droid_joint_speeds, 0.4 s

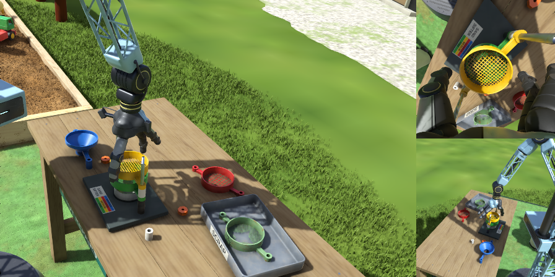R joints -29 39 26 124 -42 26 -12, 396 406 906, 1 -1 -100, -20 98 -1, 148, tips 0 -87 176, 30 124 157, 0 84 178, -30 125 157. Torso joints 584. Base. Camera 1096 -392 1652, -41 75 -52, 83 54 12

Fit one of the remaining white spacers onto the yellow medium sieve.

[0.14, -0.11, 0.17, 0.01, 0.08, 0.14, -0.08, 0.21, 0.000, 0.024, -0.002, 0.000, 0.000, 0.000, 0.000, -0.035, -0.002, 0.000, 0.000, 0.000, 0.000, 0.000, 0.000, 0.000]
